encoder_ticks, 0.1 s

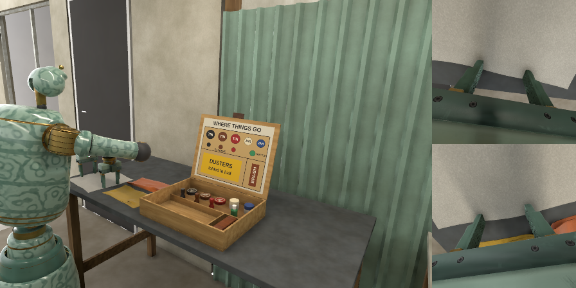R joints 86 17 -96 110 105 -104 37, 389 -16 14, 0 0 -100, 100 1 0, 69. L joints 85 58 -95 128 100 -97 13, 385 229 14, 0 0 -100, -100 -1 0, 69. Torso joints 256. Base. Camera -344 -1361 599, 74 63 -23, 65 -76 4
3027,2238,961,3303,3247,866,2471,69,3014,2705,964,3508,3188,947,2193,69,256,0,0,2048

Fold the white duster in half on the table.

3022,2237,960,3298,3241,868,2466,69,3009,2704,964,3504,3182,951,2189,69,256,0,0,2048
